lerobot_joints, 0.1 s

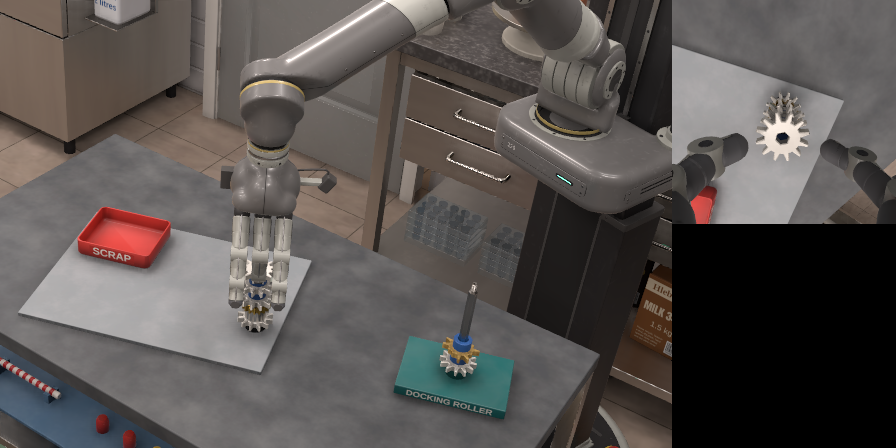R joints -11 44 -22 77 -3 73 -86, 710 -37 151, 0 0 -100, 61 79 0, 66, tips 0 -45 172, 30 115 165, 0 44 173, -30 114 166. Torso joints 841. Camera 1533 1015 1154, -56 -60 -57, -78 62 10
{"j1.pos": -10.8, "j2.pos": 44.0, "j3.pos": -22.2, "j4.pos": 77.4, "j5.pos": -2.9, "j6.pos": 72.7, "j7.pos": -86.2, "grip.pos": 43, "thumb_x.pos": 0.0, "thumb_y.pos": -45.1, "thumb_z.pos": 171.5, "index_x.pos": 30.3, "index_y.pos": 114.5, "index_z.pos": 164.8, "middle_x.pos": 0.0, "middle_y.pos": 44.0, "middle_z.pos": 173.5, "ring_x.pos": -30.3, "ring_y.pos": 114.1, "ring_z.pos": 165.7, "t1.pos": 840.9}

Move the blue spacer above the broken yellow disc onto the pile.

{"j1.pos": -10.8, "j2.pos": 43.0, "j3.pos": -22.4, "j4.pos": 76.5, "j5.pos": -4.3, "j6.pos": 75.0, "j7.pos": -86.7, "grip.pos": 44, "thumb_x.pos": 0.0, "thumb_y.pos": -46.1, "thumb_z.pos": 171.5, "index_x.pos": 30.3, "index_y.pos": 123.5, "index_z.pos": 157.8, "middle_x.pos": 0.0, "middle_y.pos": 44.0, "middle_z.pos": 174.0, "ring_x.pos": -30.3, "ring_y.pos": 124.1, "ring_z.pos": 157.7, "t1.pos": 840.9}
